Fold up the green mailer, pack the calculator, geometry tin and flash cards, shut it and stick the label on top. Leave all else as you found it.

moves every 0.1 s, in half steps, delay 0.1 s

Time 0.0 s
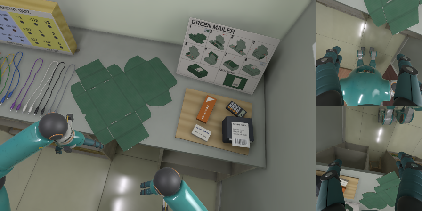C565 R506711262501600501400501492126t500425646i512574647m488574647e549681209 L428700295500600500600500508126t500575645i512426647m488426647e371677264

hold
R500498500 L500496500
R500490498e511500512 L500488498e501488496
R500478498e516494519 L500478498e501476494
R500470498e513482516 L500470498e500466492
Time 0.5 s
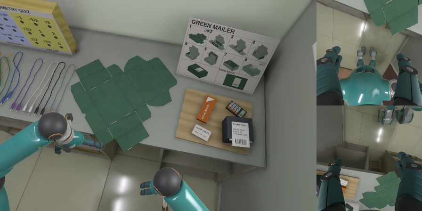C565 R506709262501600501400501492126t500425646i512574647m488574647e550681210 L428698295500600500600500508126t500575645i512426647m488426647e372676263

R500462498e508470511 L500462498e504462491
R500454500e504464507 L500454500502500500500e508456488
R500448500e499458504 L500448500e512456487
R500452500e498460500 L500452500e510458490
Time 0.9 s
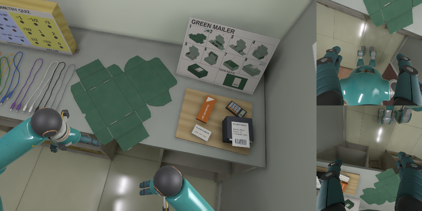C565 R506700262501600501400501493126t500425646i512574647m488574647e551675213 L428688295500600501600500508126t500575645i512426647m488426647e373668261

R500458500e500462500 L502458500e508460490
R500460500e500462498 L502460500e506460491
R500464500502500500500e500462498 L500462500e505460493
R500462500e499460496 L498460500e505460493
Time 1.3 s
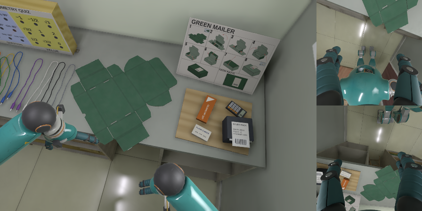C565 R507690262501600501400501493126t500425646i512574647m488574647e551667213 L428679295500600501600500508126t500575645i512426647m488426647e375659259

R500460500e499460496 L500462500e505460493
R500458500e497458496 L500460500e506460491
R500460500e497458496 L500460500e506460491
R500462500e497458496 L500460498e505460493
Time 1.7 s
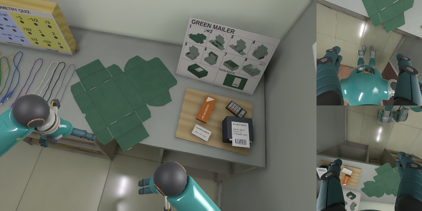C565 R507680262501600502400501493126t500425646i512574647m488574647e550655212 L428669295500600501600500508126t500575645i512426647m488426647e376648256

R500460500e497456494 L500458498e507460493
R500460500e497456494 L500458500e507460493
R500458498e496454493 L500458500e506458491
R500460498e498454492 L500460500e504458491
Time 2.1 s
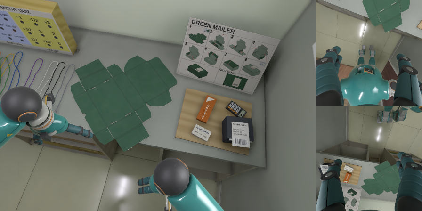C565 R507673262501600502400501493126t500425646i512574647m488574647e550648211 L428661294500600501600500508126t500575645i512426647m488426647e377641255

R500456500e496450491 L500458498502500500500e506458491
R500460500e496452491 L502460498e504460491
R498460498502498500500e498452488 L502460498e508460490
R500462500e497450486 L500460500e510458488
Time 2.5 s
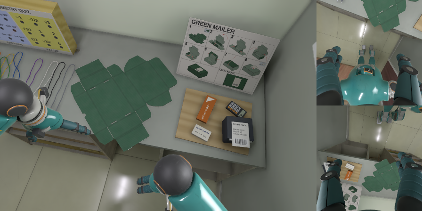C565 R507664261501600502400501493126t500425646i512574647m488574647e549638209 L428652294500600502600500508126t500575645i512426647m488426647e378632253

R500462500e495448485 L500462500e508460488
R500464500e493446485 L500464500e510462488
R498464502e491444485 L498466502e513462485
R499472504e491444483 L499472504e513464485
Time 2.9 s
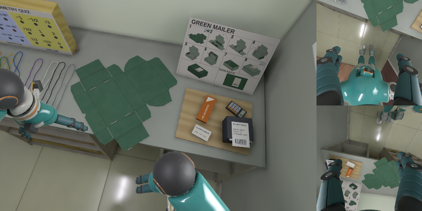C565 R506655261501600502400501492126t500425646i512574647m488574647e547626206 L428643294500600502600500508126t500575645i512426647m488426647e380623250

R499482506498500500500e491448485 L499484504498500500500e511472486
R501494506e493470495 L499496506e511486492
R501502506498500500500e499494504 L500506508498500500500
hold
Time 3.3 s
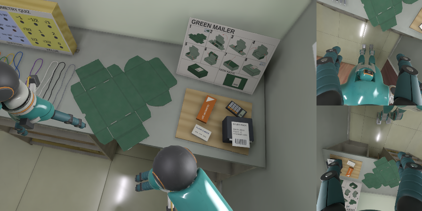C565 R506652262501600501400501492126t500425646i512574647m488574647e545616203 L428641295500600500600500508126t500575645i512426647m488426647e383617247

hold
hold
hold
B502500498
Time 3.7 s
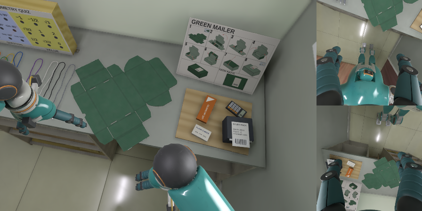C565 R506652262501600501400501492126t500425646i512574647m488574647e545616204 L428641295500600500600500508126t500575645i512426647m488426647e383618248

B512499490
B526496478
B540494466
R502504512 B550493457
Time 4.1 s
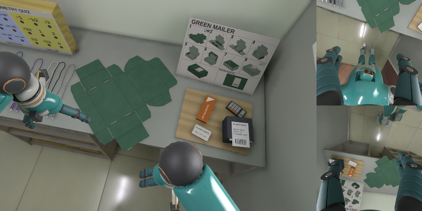C565 R510652265501600501400501496126t500425646i512574647m488574647e546616206 L434640302500600501600500503126t500575645i512426647m488426647e386618255

B557492452
B558491452
B553491455
B545493461
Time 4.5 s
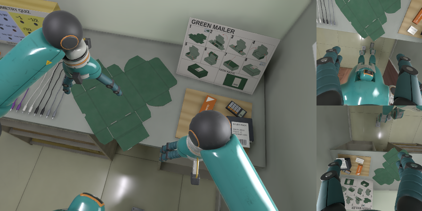C565 R524652280501600501401501511126t500425646i512574647m488574647e551617213 L454641327500600500599500489126t500575645i512426647m488426647e399618284

B533495471
L496496493 B518497484
hold
hold
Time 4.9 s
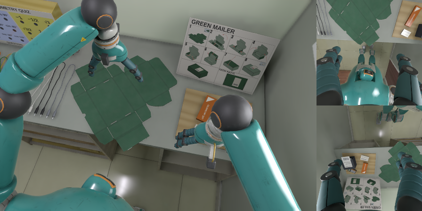C565 R533653286501600500402501518126t500425646i512574647m488574647e555616218 L466641338500600500598500482126t500575645i512426647m488426647e410618302

hold
hold
hold
hold
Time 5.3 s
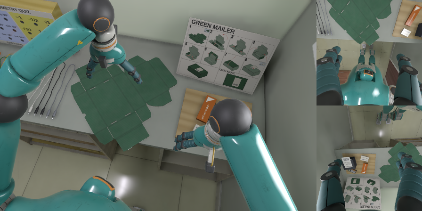C565 R532652284501600500402501518126t500425646i512574647m488574647e555616218 L465641336500600500598500482126t500575645i512426647m488426647e410618302

hold
hold
hold
hold
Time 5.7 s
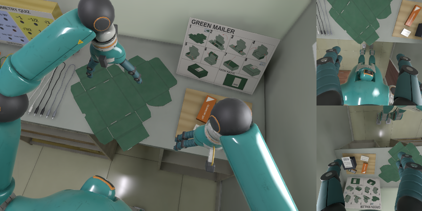C565 R532652284501600501402501518126t500425646i512574647m488574647e555616218 L465641336500600500598500482126t500575645i512426647m488426647e410618302

hold
L504502499500500498500
L510504498497502494500
L518510499496504489500
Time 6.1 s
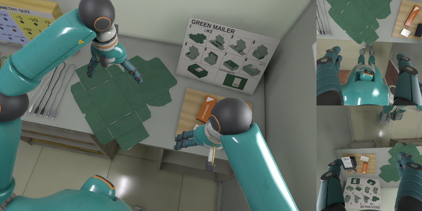C565 R533652284501600500402501518126t500425646i512574647m488574647e555616218 L466641336501600500598499482126t500575645i512426647m488426647e410618302

L526514499493506483500
L530516498491508477500
L538516497489508474500e485512515
L546514493486506468500e481512516
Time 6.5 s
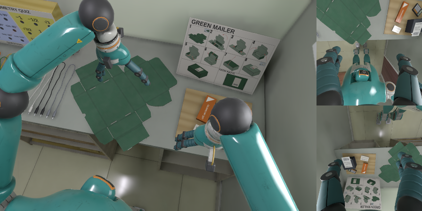C565 R533652284501600500402501518126t500425646i512574647m488574647e555616218 L473644335515599494596484477126t500575645i512426647m488426647e408621305

L553510488482506463500e480516522
L554504485480506459500e474524523
L555500487477504456500e473530528
L556486485474500450500e467528527
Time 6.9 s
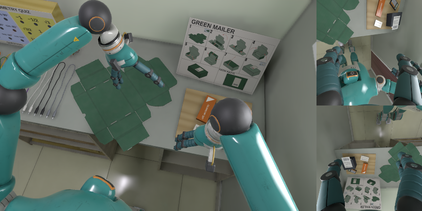C565 R533652284501600500402501518126t500425646i512574647m488574647e555616218 L485646333541589479586455477126t500575645i512426647m488426647e404624309

L554476485472496449500e465532527
L550464486467494445500e463536528
L542452494465490444500e458536527
L534444506461484445500e456542527
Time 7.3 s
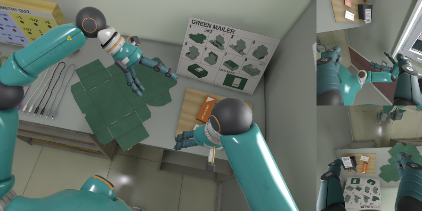C565 R533652284501600501402501518126t500425646i512574647m488574647e555616218 L497639329572560464562422494126t500575645i512426647m488426647e397631315

L522436518455480446500e456546525
L508432533453476446500e451546522
L495430550449472449500e451546518
L482442567446468453500e452550517
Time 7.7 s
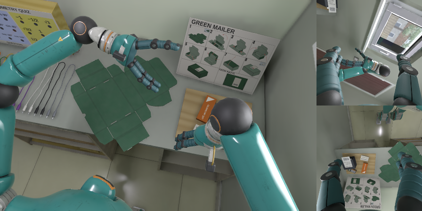C565 R533652284501600501402501518126t500425646i512574647m488574647e555616218 L501624334593514465525408530126t500575645i512426647m488426647e387640320

L471450579445464458500e450548514
L459464592442462464500e449548510
L449486602439460469500e451550508
L439504606438460473500e450546504
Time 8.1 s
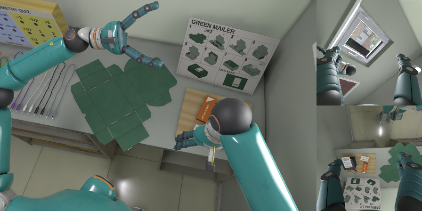C565 R533652284501600500402501518126t500425646i512574647m488574647e555617218 L494613353597476494486428568126t500575645i512426647m488426647e377650323

L433530605437460480500
L430554601437460488500
L428566590439462492500
L427584575440464497500e456538492
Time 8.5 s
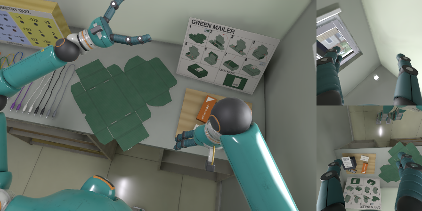C565 R533652284501600501402501518126t500425646i512574647m488574647e555617218 L479621376589471536456469584126t500575645i512426647m488426647e365660323

L429600563440468504500e457538490
L432608546442470507500e459532488
L432614530445472509500e461528487
L436614515447476512500e462524485
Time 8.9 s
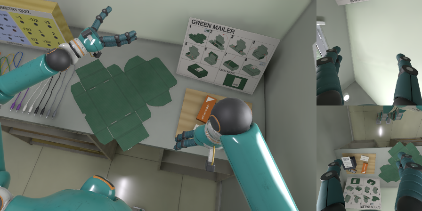C565 R532652284501600501402501518126t500425646i512574647m488574647e555616218 L463643389577495564436504577126t500575645i512426647m488426647e356668321

L439610502452480515500e467522486
L443602489456484517500e469518486
L448600482458486516500e473518487
L450584475462488516500e475512487
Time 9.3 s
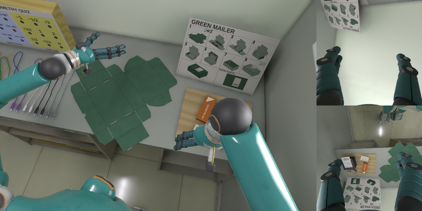C565 R533652284501600501402501518126t500425646i512574647m488574647e555617218 L449670388565531570424522561126t500575645i512426647m488426647e346674317

L458576472466490515500e479510488
L462566473472492514500e482508489
L468552474478494512500e486506491
L473542477482496512500e488506492
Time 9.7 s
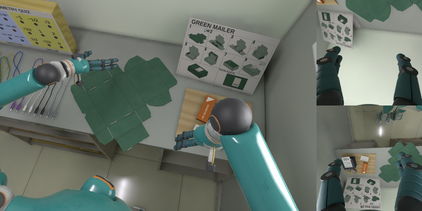C565 R533652284501600500402501518126t500425646i512574647m488574647e555616218 L440686382556552565418526550126t500575645i512426647m488426647e342676314

L480528481485498509500e493504495
L487522488491498506500
L495510495
L500502498498500500500
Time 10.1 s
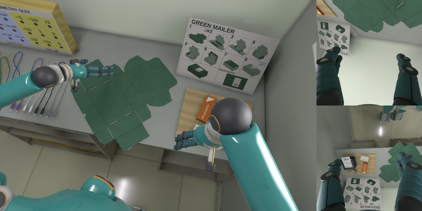C565 R533652284501600500402501518126t500425646i512574647m488574647e555616218 L437690379553558562416526547126t500575645i512426647m488426647e341677313

L500500500
hold
hold
hold
R506502501502502502500
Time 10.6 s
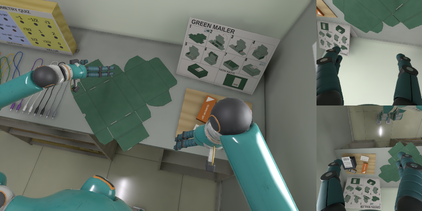C565 R533652284501600501402501518126t500425646i512574647m488574647e555616218 L437690379553559561416526547126t500575645i512426647m488426647e341677313

R515504501505506503500
R525506503507510505500
R532510506511514506500e524524485
R541518510514520508500e531532482
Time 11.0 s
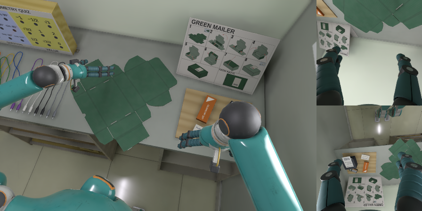C565 R536653285498600505403497523126t500425646i512574647m488574647e558619217 L437690379553559561416526547126t500575645i512426647m488426647e341677313

R545524514514522509500e540544484
R547530519515522513500e545556489
R542540526515522515500e548566497
R536546536516522517500e548574507
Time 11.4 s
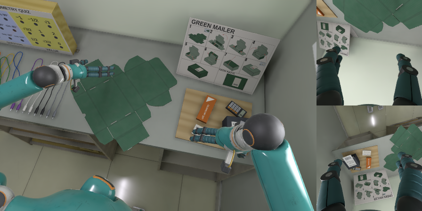C565 R545659289491598516408485537126t500425646i512574647m488574647e566628213 L437691379553559561416526547126t500575645i512426647m488426647e341677313

R523552546516520517500e546578517
R507560558514518518500e543582534
R489558567512514518500e536580548
R468560576512508518500e527576564
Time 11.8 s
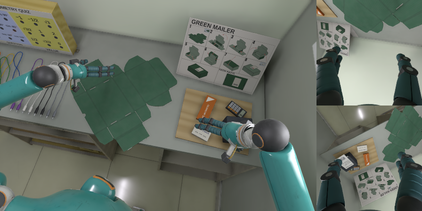C565 R548671301481594529418469547126t500425646i512574647m488574647e576645217 L437690379553559561416526547126t500575645i512426647m488426647e341677313

R445552582511504516500e519572574
R424546582511500514500e505564589
R406540580510496510500e496552595
R392528572510494508500e484536597
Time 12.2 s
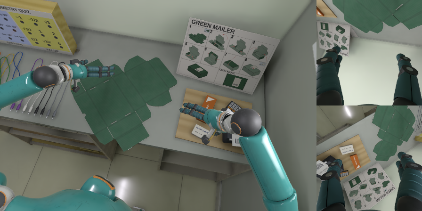C565 R533682319471589536422456545126t500425646i512574647m488574647e581662234 L437690379553559561416526547126t500575645i512426647m488426647e341677313

R382522564509490506500e476526596
R378512552511488504500e469514592
R380510542511488502500e466506584
R386504531511488502500e462498577
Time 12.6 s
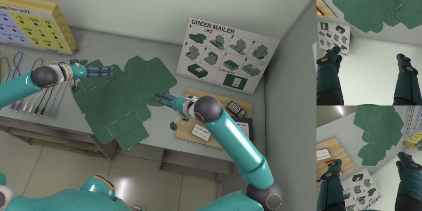C565 R507686332465585540421451536126t500425646i512574647m488574647e575667255 L437691379553559561416526547126t500575645i512426647m488426647e341677313

R394502521510488500500e462494567
R409502512508488498500e464492554
R425500504506490499500e469490541
R445500503506492499500e477492529
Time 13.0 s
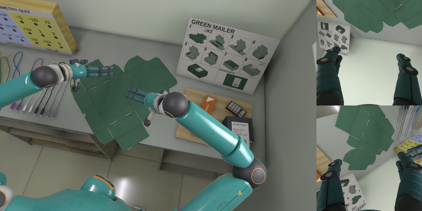C565 R485686336462582542417449525126t500425646i512574647m488574647e567666271 L437690379553559562416526547126t500575645i512426647m488426647e341677313

R465502501e485496519
R484500499e494498509
Re498498502
R500500500
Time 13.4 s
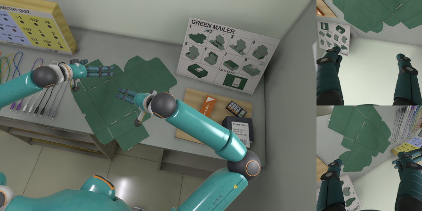C565 R478686336462582543417449522126t500425646i512574647m488574647e563665275 L437691379553559561416526547126t500575645i512426647m488426647e341677313

hold
R500500500
Lt500501499i500499499m500499499
Lt500508496i500492496m500492496
Lt500517489i500482490m500482490
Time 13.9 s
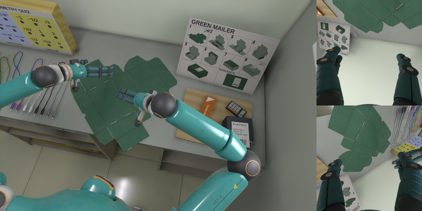C565 R478686336462582543417449522126t500425646i512574647m488574647e563665276 L437690379553559561416526547126t500576645i512425646m488425646e341677313

Lt500523483i500476485m500476485
Lt500519484i500479486m500479486
hold
hold
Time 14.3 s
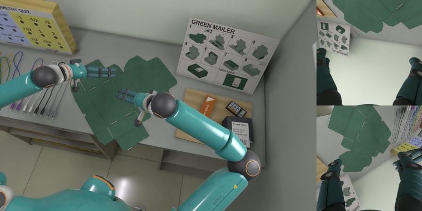C565 R478686336462582543417449522126t500425646i512574647m488574647e563665276 L437690379553559561416526547126t500599628i512400631m488400631e341677313

hold
Li500500499m500500499
Rt500499499i500502499m500502499
Rt500492496i500508496m500508496
Rt500482489i500518490m500518490
